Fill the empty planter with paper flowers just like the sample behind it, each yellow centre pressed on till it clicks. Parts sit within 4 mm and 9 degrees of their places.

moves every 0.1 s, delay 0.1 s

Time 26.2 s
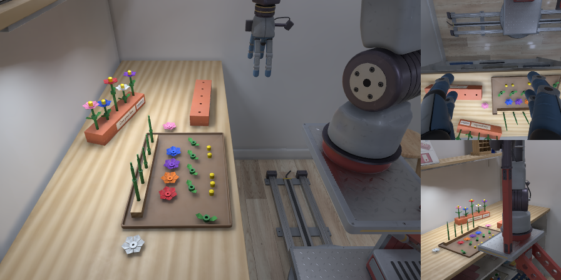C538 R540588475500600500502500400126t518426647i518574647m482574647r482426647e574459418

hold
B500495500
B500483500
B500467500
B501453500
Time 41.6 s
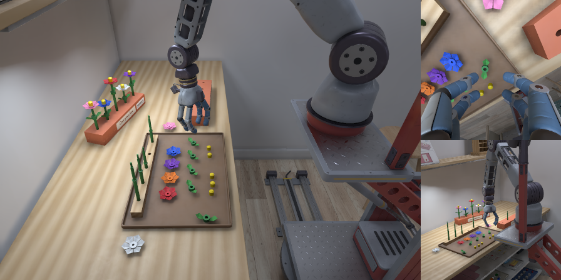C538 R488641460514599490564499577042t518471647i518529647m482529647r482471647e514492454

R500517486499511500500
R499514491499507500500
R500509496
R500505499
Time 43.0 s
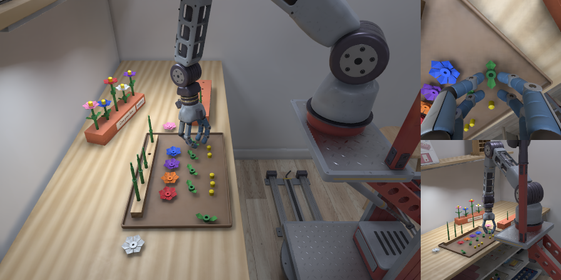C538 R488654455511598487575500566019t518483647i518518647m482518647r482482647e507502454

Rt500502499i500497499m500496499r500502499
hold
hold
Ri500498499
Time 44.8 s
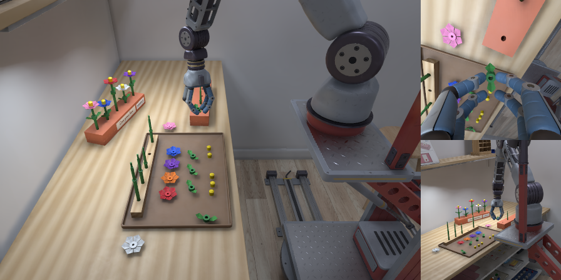C538 R491632478505599484594501535015t518485646i518516646m482514646r482485646e525487465

R504477542500518500500
R505479541500517500500
R504483538501514500500
R503488533501511500500
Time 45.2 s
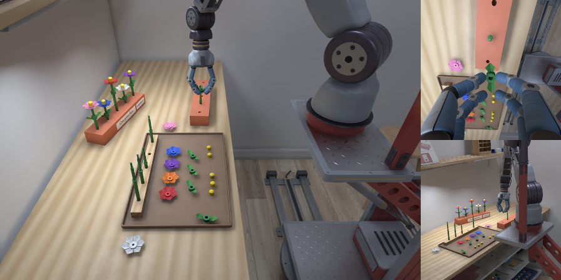C538 R492622496501598482600501509015t518485646i518516646m482514646r482485646e534484472

R503495526500507499500
R502501519500504499500
R501505511
R501506505
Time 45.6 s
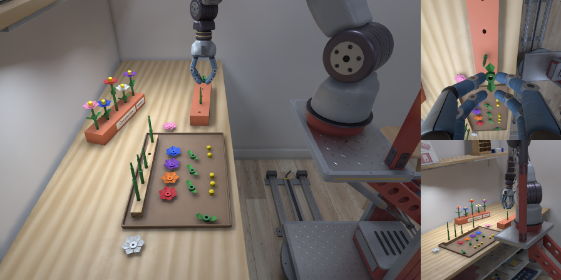C538 R494619508500599483600500497015t518485646i518516646m482514646r482485646e537485477

hold
hold
hold
hold
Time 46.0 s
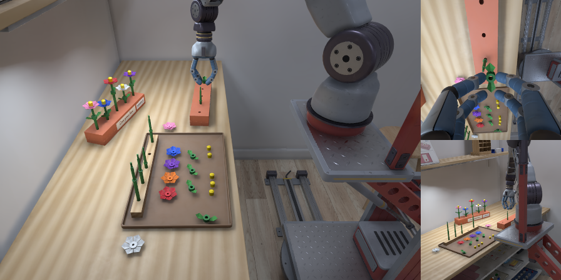C538 R494620510500599483600500497015t518485646i518516646m482514646r482485646e537486478

hold
R498502500
R496503500
R494504499
R493503499
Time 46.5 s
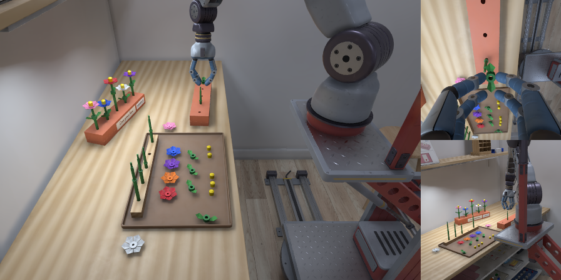C538 R493621510500599483600500497015t518485646i518516646m482514646r482485646e536487478

R493504500
R494504500
R496504500
R498504500
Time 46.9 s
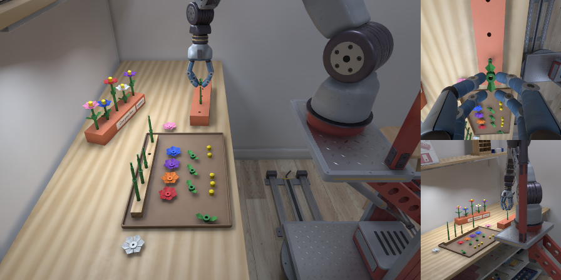C538 R490623509500599483600500497015t518485646i518516646m482514646r482485646e534489478

R499505500
R500506499
R500507499
R500508500
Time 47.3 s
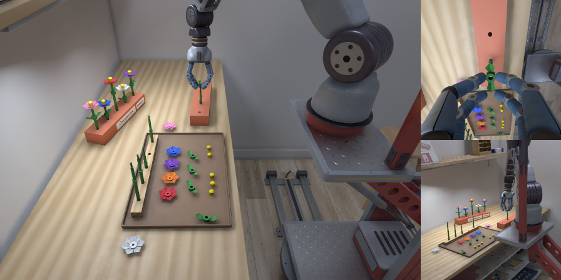C538 R490625509500599483600500497015t518485646i518516646m482514646r482485646e533490479

R500507500
R501505500
R500503500
hold
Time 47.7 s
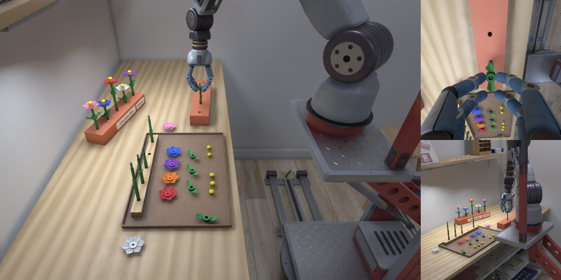C538 R490628509500599483600500497015t518485646i518516646m482514646r482485646e532492480

hold
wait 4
R500500500501503500500
R500501500502504500500
R500502500501503500500
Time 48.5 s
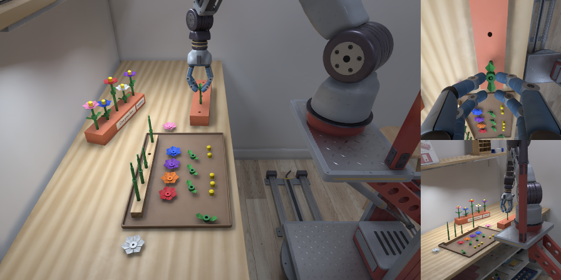C538 R490628509499599484600500495015t518485646i518516646m482514646r482485646e532492480

R500503500
R500504500
R500504500
R500505500
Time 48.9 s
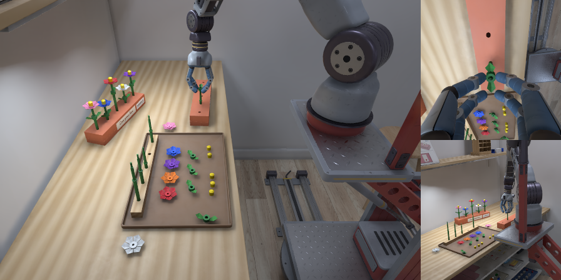C538 R490629509499599485600500492015t518485646i518516646m482514646r482485646e532492480

R500507500
R500510500
R500513500499499500500
R500514500
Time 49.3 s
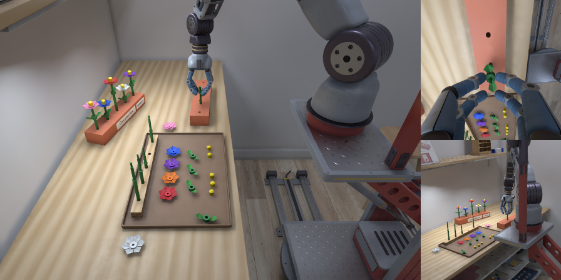C538 R490632509499599484600500492015t518485646i518516646m482514646r482485646e530494481

R501514500
R501513500
R500511500500499501500
R500508500
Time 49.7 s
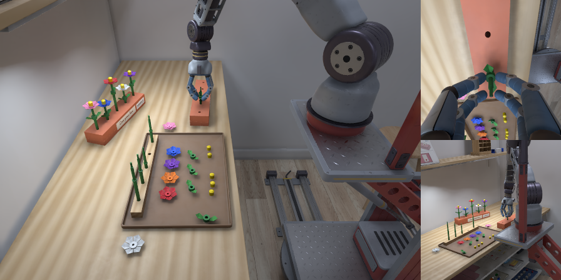C538 R490638509499599484600500493015t518485646i518516646m482514646r482485646e528498484

R500504500500500500500
R500502500
hold
hold
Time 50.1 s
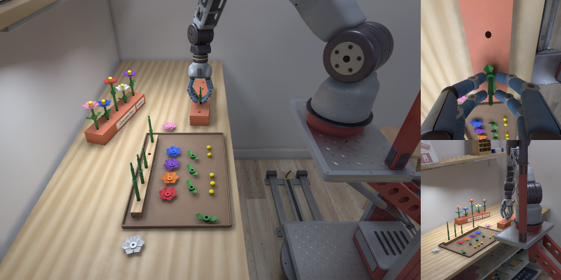C538 R490640509499599484600500494015t518485646i518516646m482514646r482485646e528500484

R500499500i500499500
Rt500501500
R500499500t500499500i500501500
R500498500m500501500r500499500
R500494500t500498500i500501500m500502500r500498500
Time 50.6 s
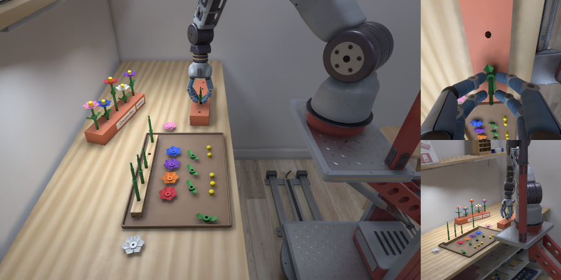C538 R490640509499599484600500494015t518485646i518516647m482514646r482485646e528500484

R500490500i500502500
R500482500t500497500i500504500m500505500r500496500
R500475500t500493500i500507500m500508500r500493500
R500471500t500491500i500508500m500510500r500491500
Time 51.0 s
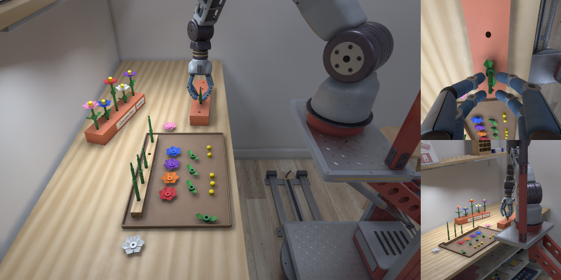C538 R490636509499599484600500494019t518483646i518518647m482516646r482483646e529497483

R499474499
R497478494499498500500
R494483488499495500500
R491488481500490500500i500501500r500499500
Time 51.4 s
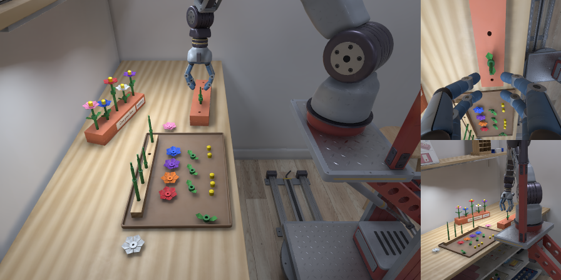C538 R489624508499599483600500495036t518474646i518526647m482525646r482475646e533489478

R489491477500485500500
R489494475500482500500
R490496477500481500500
R491497478500481500500
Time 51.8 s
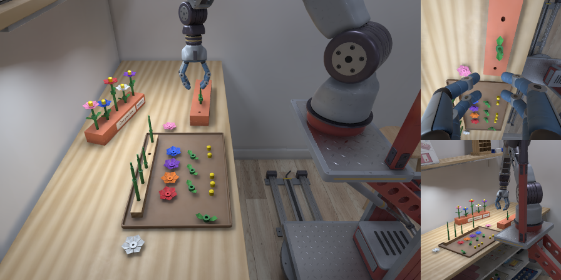C538 R485620499502599483599500515037t518474646i518526647m482526646r482474646e531486472

R490498478499481500500
R490498478499481500500
R490499478500481500500
R491499478500481500500
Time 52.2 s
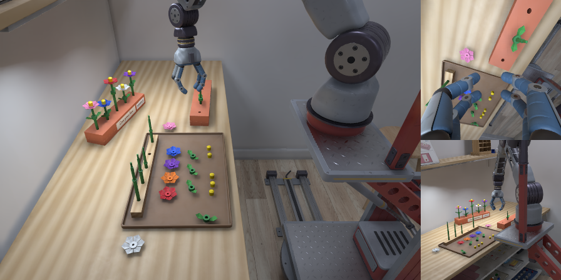C538 R481619489507599484590500543037t518474646i518526647m482526646r482474646e527486466

R490500478500481500500
R490500478500481500500
R490500478500481500500
R490500478500481500500
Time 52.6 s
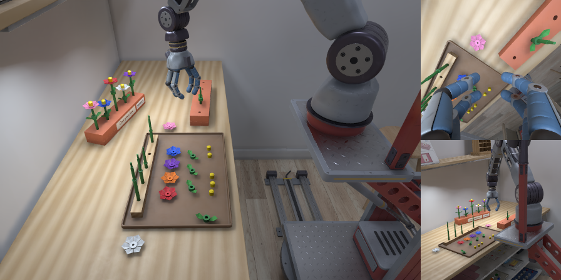C538 R477619480511599487575500567037t518474646i518526647m482526646r482474646e524485459

R490500478500481500500
R490500477499481500500
R491500478499481499500
R491500478500481500500
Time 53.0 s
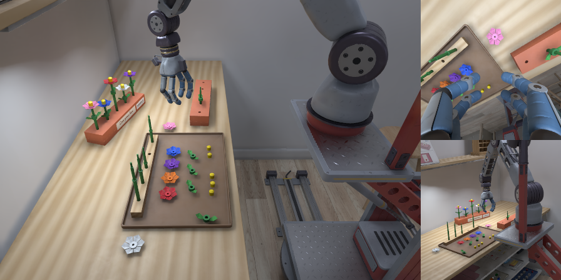C538 R473619470514599491552500585037t518474646i518526647m482526646r482474646e520486453

R491501477500481500500
R490501477500481500500
R490501478500481500500
R491500478500481500500
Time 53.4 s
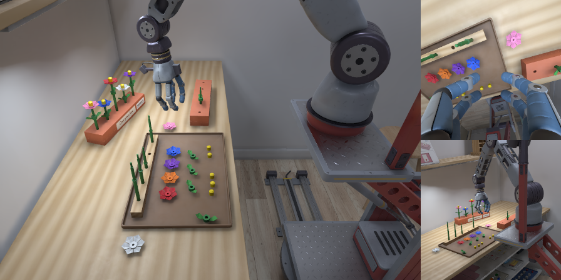C538 R469619461517598496526500597037t518474646i518526647m482526646r482474646e517486446

R490501478500481500500
R490502478500481500500
R491502478500481500500
R491502477499481500500
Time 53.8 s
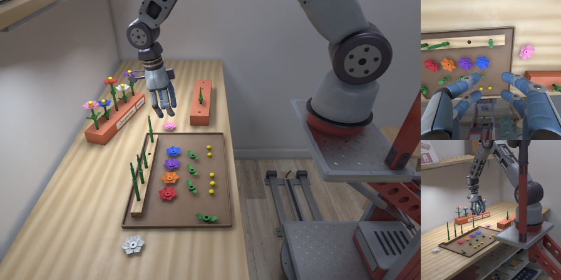C538 R465619451518598501497500600037t518474646i518526647m482526646r482474646e514487439

R491502477499481500500
R491503478500481500500
R490503478500481500500
R490503478500481500500
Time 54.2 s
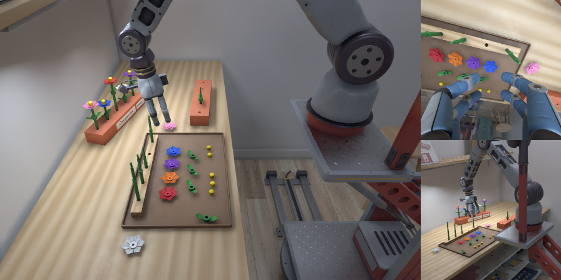C538 R461620442517598506469500595037t518474646i518526647m482526646r482474646e512488432

R491504478500481500500
R490506475500482500500
R489508474500483500500
R490510476500487500500
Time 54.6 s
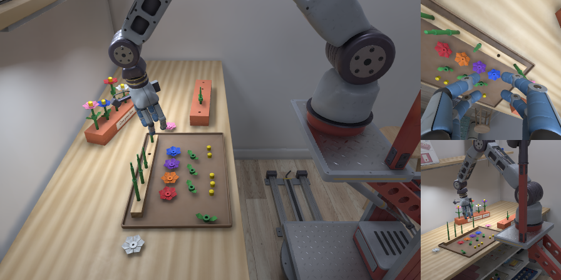C538 R456622432515598510443500582037t518474646i518526647m482526646r482474646e510491425

R492512480500492500500
R495511487500496500500
R497509495
R499504499
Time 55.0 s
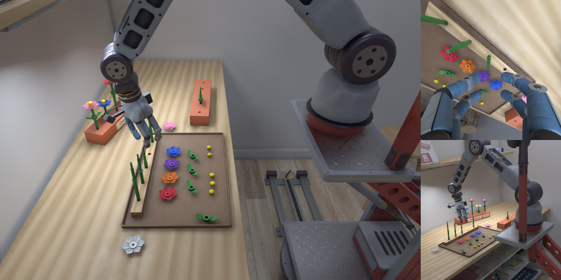C538 R453627423514598513432500574037t518474646i518526647m482526646r482474646e506495419

hold
hold
hold
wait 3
Re500499500
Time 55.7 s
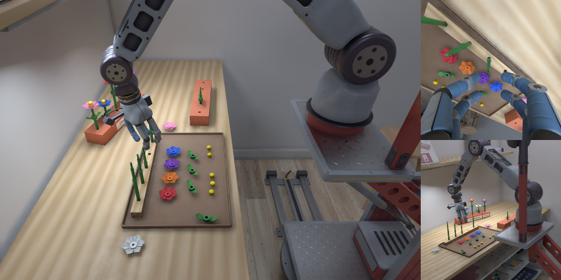C538 R452628423513598512432500574037t518474646i518526647m482526646r482474646e506495419

Re500499501
R500500500e501499500
Re502499500
Re502500500
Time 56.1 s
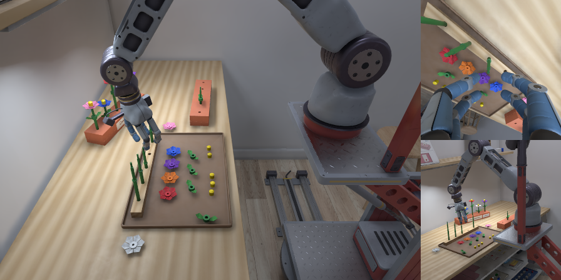C538 R453628423513598512432500574037t518474646i518526647m482526646r482474646e506495419

Re502501500
R501497499e504500500
Re503502500
Re504503501
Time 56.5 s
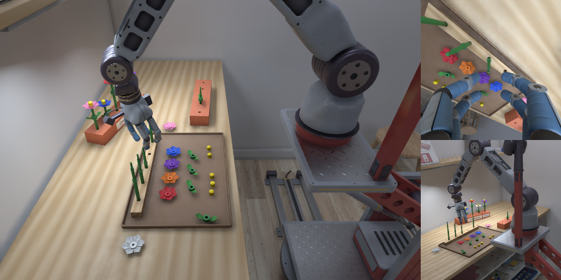C538 R453628423513598512432500574037t518474646i518526647m482526646r482474646e506496419

Re505504501
Re506505501
Re507505501
Re507506501
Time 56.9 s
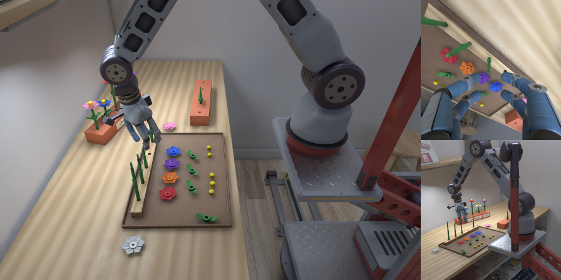C538 R453628423513598512432500574037t518474646i518526647m482526646r482474646e508498419

Re507507501
Re508508501
Re508509501
Re509509501
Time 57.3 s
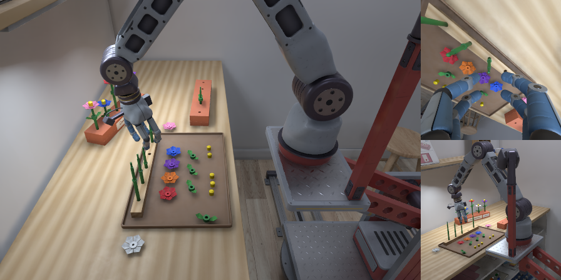C538 R453628423513598512432500574037t518474646i518526647m482526646r482474646e512501419

R500500500e509510501
Re509511501
Re508510501
Re506508501
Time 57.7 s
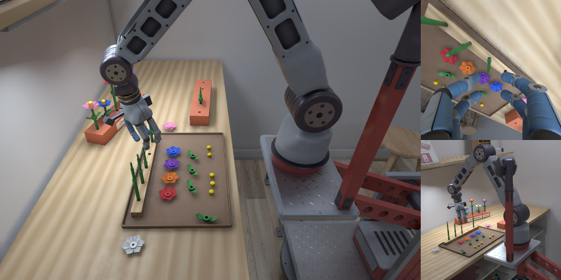C538 R453628423513598512432500574037t518474646i518526647m482526646r482474646e516505420

Re505506501
R499501500e503506500
Re503505500
hold
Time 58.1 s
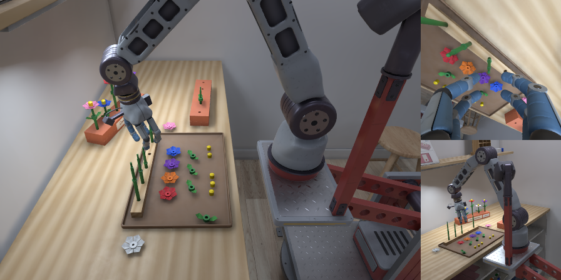C538 R453628423513598512432500574037t518474646i518526647m482526646r482474646e518508420

hold
hold
hold
hold
hold
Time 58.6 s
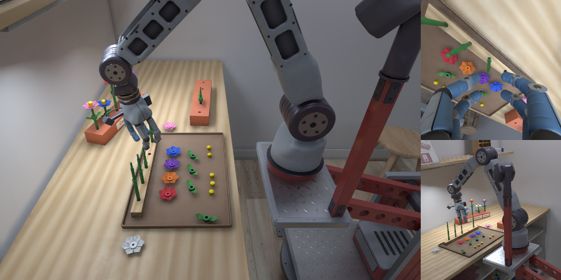C538 R452628423513598512432500574037t518474646i518526647m482526646r482474646e518509420

R500501499
R500501498 B500499500
R500500497 B500498500
R500500497 B500496500
R500500495 B501495500
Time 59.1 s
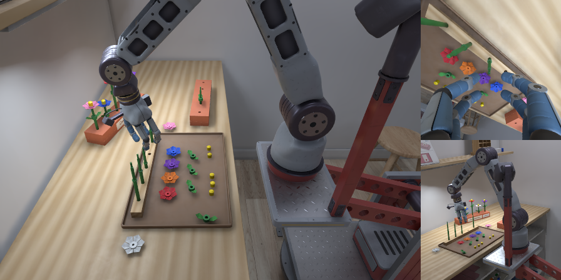C538 R453628422513598512432500574037t518474646i518526647m482526646r482474646e518509420

R501500494 B501494500
R500500493 B499494500
R500500493 B499493500
R500501491 B501491500
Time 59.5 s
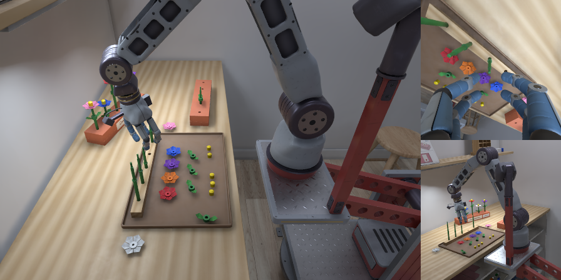C538 R453628422513598512432500574037t518474646i518526647m482526646r482474646e518509421

R500501490 B501490500
R500500490 B500490500
R500500489 B500489500
R500500487 B500488500
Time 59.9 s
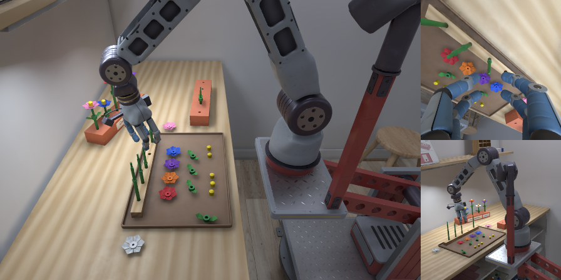C538 R452628422513598513432500574037t518474646i518526647m482526646r482474646e518509424

R501500487 B500487500
R501500486 B500487500
R500500486 B500486500
R500500485 B500485500
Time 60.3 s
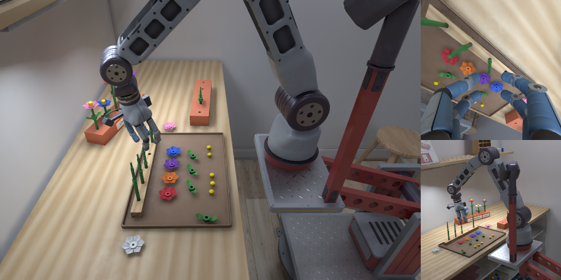C538 R453628422513598513432500574037t518474646i518526647m482526646r482474646e518509427

R501500484 B500485500
R501500484 B500485500
R500500484 B500484500
R500500483 B500483500
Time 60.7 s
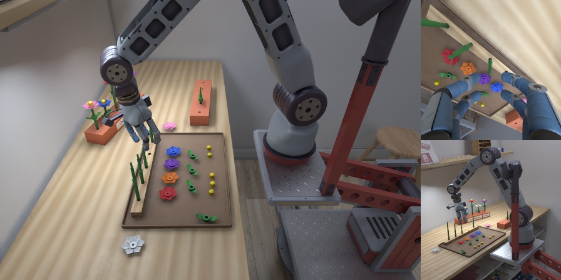C538 R453628422513598513432500574037t518474646i518526647m482526646r482474646e517510430

R500500483 B501483500
R500500483 B501483500
R500501483 B500483500
R501500482 B500483500
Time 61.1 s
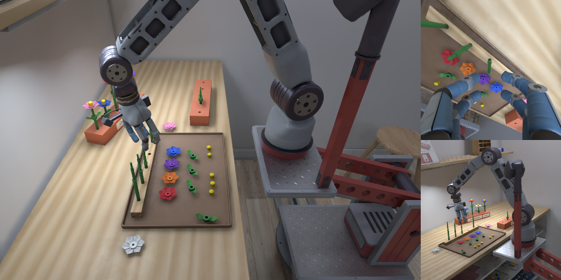C538 R452628422513598513432500574037t518474646i518526647m482526646r482474646e516510435

R501501482 B500483500
R501500482 B500483500
R500500483 B500483500
R500500483 B500483500
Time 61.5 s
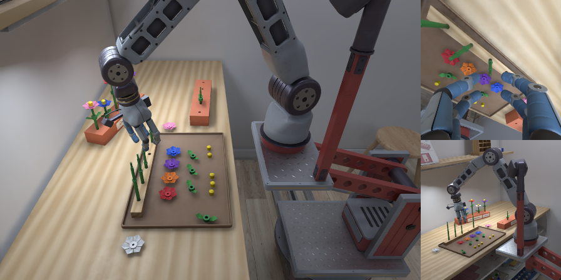C538 R452628422513598513432500574037t518474646i518526647m482526646r482474646e516511439

R501500483 B500483500
R500500483 B500483500
R500500483 B500483500
R500500484 B500484500
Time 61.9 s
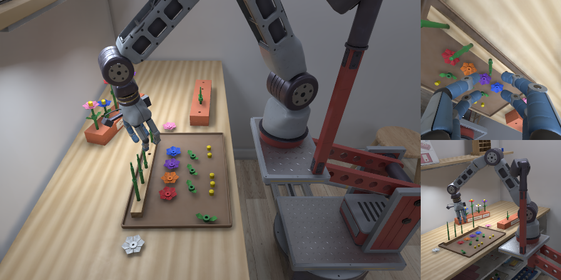C538 R452628422513598512432500574037t518474646i518526647m482526646r482474646e515512443

R501500485 B501485500
R501500485 B501486500
R500500486 B500486500
R500500486 B499486500
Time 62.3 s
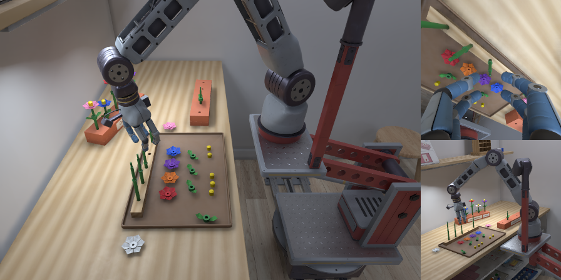C538 R453628422513598512432500574037t518474646i518526647m482526646r482474646e514513446

R500501487 B500487500
R501500487 B501488500
R500501488 B500489500
R500499489 B500489500
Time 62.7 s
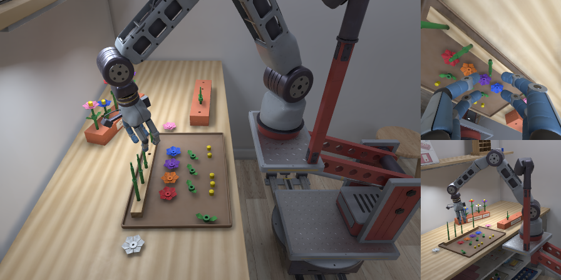C538 R453628421513598512432500574037t518474646i518526647m482526646r482474646e514514449

R500500491 B500490500
R501500492 B500491500
R501500492 B500492500
R500500493 B500493500
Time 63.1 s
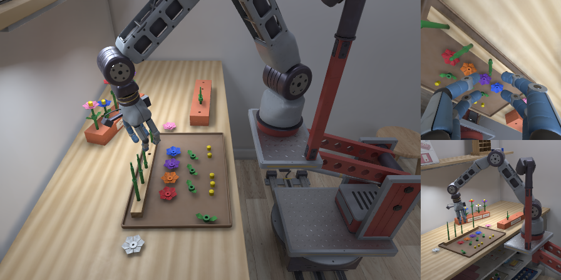C538 R453628422513598512432500574037t518474646i518526647m482526646r482474646e513515452

R500499494 B500494500
R499501495 B500495500
R500500496 B500496500
R500501497 B500497500
